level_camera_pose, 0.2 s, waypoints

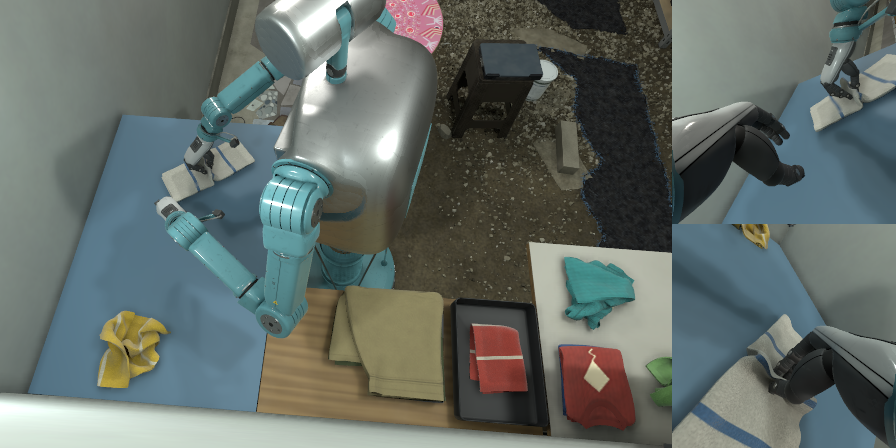R -402 1193 712, 0 100 0, -82 0 -57, 4, tips 14 29 124, 21 48 125, 2 49 125. L -414 1070 485, -16 98 14, 71 21 -67, 46, tips 15 -16 124, 21 -78 125, 4 -78 125. Base. Camera 1213, 2 92 40, 100 -2 0
R400798428500600500418500443004t500500500i500500500m500500500 L396768371484598514571521433046t500500500i500500500m500500500 B500500500

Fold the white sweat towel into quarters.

R400798428500600500418500443000t505533487i498479489m503490494 Lm500499500
